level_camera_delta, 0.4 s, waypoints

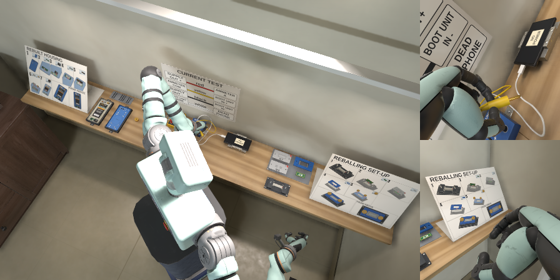R 371 1328 271, 2 72 69, 100 -5 2, 14, tips 14 21 90, 14 58 92, 6 36 63. L -33 1455 826, 0 100 6, -73 5 -68, 2, tips 14 -28 90, 17 -47 91, 6 -38 53. Base. Camera 1592, 1 88 47, 100 -1 0

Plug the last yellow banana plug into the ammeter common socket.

R500500500500500500501t500500500i500500501m500500500 L406501575538502532498t502491496i500508496m500500500 B500500500
